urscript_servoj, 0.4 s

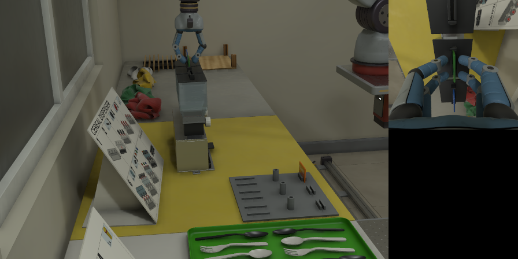R joints -6 42 77 1 59 5, 889 74 330, 4 2 -100, 100 1 4, 19, tips 19 -17 146, 18 18 146, -18 18 147, -18 -17 146. Torso joints 517. Base. Camera 976 1718 649, -5 -94 -33, -100 7 -4
servoj([-0.1043, 0.7286, 1.3452, 0.0178, 1.0224, 0.0845])
rq_move(217)
set_thumb([0.019, -0.017, 0.146])
set_index([0.018, 0.018, 0.146])
set_middle([-0.018, 0.018, 0.147])
set_ring([-0.018, -0.017, 0.146])
set_torso([0.517])
set_base([0.000, 0.000, 0.0000])

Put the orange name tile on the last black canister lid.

servoj([-0.1154, 0.6876, 1.3414, 0.0165, 1.0666, 0.0969])
rq_move(219)
set_thumb([0.019, -0.018, 0.146])
set_index([0.018, 0.017, 0.146])
set_middle([-0.018, 0.017, 0.147])
set_ring([-0.018, -0.018, 0.146])
